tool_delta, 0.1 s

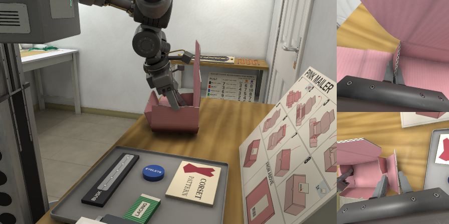R 25 249 750, 37 89 26, 6 25 -97, 32. L 77 362 1071, 63 78 -5, -10 1 -100, 2. Base. Camera 383, 1 35 94, 100 -3 0

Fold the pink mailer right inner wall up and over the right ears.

R505520471502495524518 L493499507500499501498 B500500500
